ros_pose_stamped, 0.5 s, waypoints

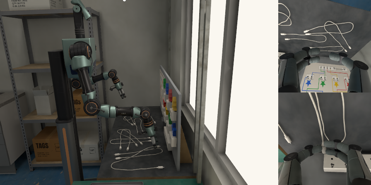R 493 -328 58, 26 -9 -96, 14 99 -6, 5, tips 0 -14 130, 12 6 130, -12 9 131. L 333 262 220, 38 0 -93, 0 100 0, 21, tips 0 20 129, 12 -19 131, -12 -19 131. Base. Camera 266 -1456 740, 11 96 -27, 99 -13 -3
right_pose: {position: {x: 0.4926, y: -0.3281, z: 0.0576}, orientation: {x: 0.067, y: 0.988, z: -0.039, w: 0.134}}
right_gripper: {position: 0.0050}
right_thumb: {thumb_x: 0.0000, thumb_y: -0.0143, thumb_z: 0.1299}
right_index: {index_x: 0.0115, index_y: 0.0064, index_z: 0.1304}
right_middle: {middle_x: -0.0115, middle_y: 0.0093, middle_z: 0.1315}
left_pose: {position: {x: 0.3334, y: 0.2621, z: 0.2197}, orientation: {x: 0.000, y: 0.982, z: 0.001, w: 0.191}}
left_gripper: {position: 0.0213}
left_thumb: {thumb_x: 0.0000, thumb_y: 0.0198, thumb_z: 0.1294}
left_index: {index_x: 0.0115, index_y: -0.0186, index_z: 0.1307}
left_middle: {middle_x: -0.0115, middle_y: -0.0186, middle_z: 0.1307}
base: {forward: 0.0000, left: 0.0000, turn_left: 0.000}

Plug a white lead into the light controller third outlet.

right_pose: {position: {x: 0.5166, y: -0.2605, z: 0.0473}, orientation: {x: 0.080, y: 0.987, z: -0.012, w: 0.140}}
right_gripper: {position: 0.0000}
right_thumb: {thumb_x: 0.0000, thumb_y: -0.0003, thumb_z: 0.1209}
right_index: {index_x: 0.0115, index_y: -0.0036, index_z: 0.1243}
right_middle: {middle_x: -0.0115, middle_y: -0.0037, middle_z: 0.1235}
left_pose: {position: {x: 0.3334, y: 0.2624, z: 0.2197}, orientation: {x: 0.000, y: 0.981, z: 0.001, w: 0.192}}
left_gripper: {position: 0.0215}
left_thumb: {thumb_x: 0.0000, thumb_y: 0.0198, thumb_z: 0.1291}
left_index: {index_x: 0.0115, index_y: -0.0193, index_z: 0.1307}
left_middle: {middle_x: -0.0115, middle_y: -0.0193, middle_z: 0.1307}
base: {forward: 0.0001, left: 0.0000, turn_left: 0.000}
